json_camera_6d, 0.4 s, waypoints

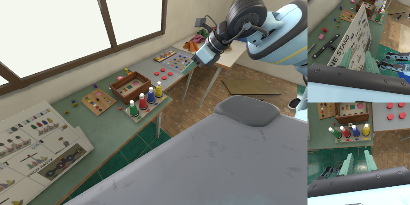R 141 -139 430, -40 34 85, 58 -63 52, 32. L -576 180 179, 39 -10 91, 86 40 -32, 36. Base. Head -30 50. Camera 1363, 0 -64 -77
{"right": {"position": [0.141, -0.139, 0.430], "rotation": [-0.714, -0.698, -0.057, 0.577, -0.632, 0.518], "gripper": 0.032}, "left": {"position": [-0.576, 0.180, 0.179], "rotation": [0.336, -0.909, -0.247, 0.856, 0.404, -0.322], "gripper": 0.036}, "base": [0.000, 0.000, 0.000], "head": [-0.525, 0.873]}

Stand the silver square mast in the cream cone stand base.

{"right": {"position": [0.141, -0.139, 0.430], "rotation": [-0.714, -0.698, -0.056, 0.577, -0.632, 0.517], "gripper": 0.032}, "left": {"position": [-0.577, 0.180, 0.179], "rotation": [0.335, -0.909, -0.248, 0.856, 0.404, -0.322], "gripper": 0.036}, "base": [0.023, 0.051, -0.049], "head": [-0.524, 0.873]}
